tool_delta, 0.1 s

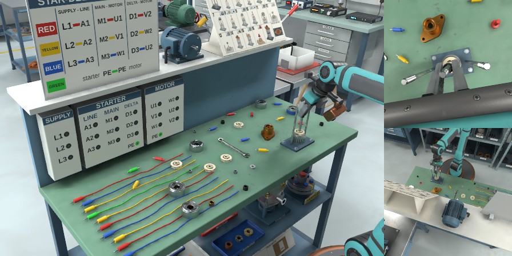R 463 666 1343, -27 91 32, 76 0 65, 16. Base. Camera 811, 1 48 87, 100 -2 0

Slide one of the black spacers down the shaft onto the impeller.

R482500536500500500494 B500500500
